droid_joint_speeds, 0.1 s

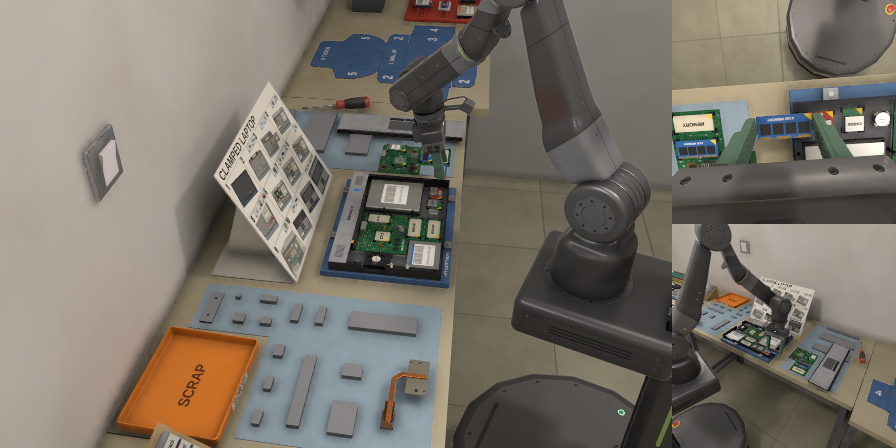R joints 11 38 97 -9 58 -25, 442 -168 867, -23 -9 -97, -33 94 0, 62. Torso joints 416. Base. Camera -28 1139 1744, 40 -69 -60, -87 -48 -2

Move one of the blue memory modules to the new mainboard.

[-0.47, -0.19, 0.35, 0.12, -0.12, 0.41, 0.52, 0.000, 0.000, 0.000, 0.00]
